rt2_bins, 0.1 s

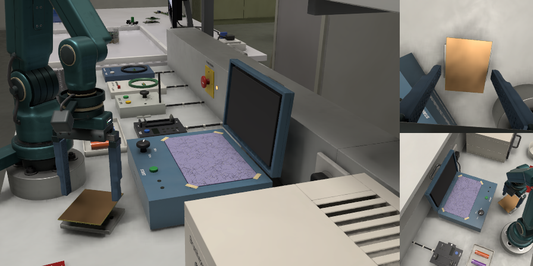R 173 -63 810, 1 -3 -100, -96 -28 0, 80. Camera 636 -537 1181, -44 81 -39, 88 47 0

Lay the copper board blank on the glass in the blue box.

0 128 128 124 128 128 128 0
